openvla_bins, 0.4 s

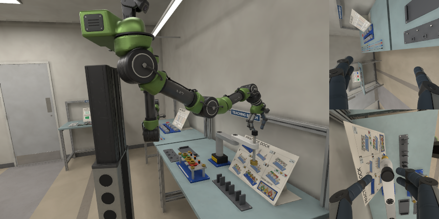R 557 108 1021, 4 99 15, -97 8 -23, 51, tips 0 -35 145, 12 33 146, -12 34 146. L -67 116 1518, 6 44 90, 2 90 -44, 126, tips 0 75 145, 12 -74 147, -12 -74 147. Base. Camera 1522, -6 -99 -16

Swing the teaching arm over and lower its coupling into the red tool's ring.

128 128 128 128 128 128 104 128 128 128 128 128 128 128 128 128 128 128 128 128 128 128 255 128 128 128 128 128 128 128 128 128 128 128 128
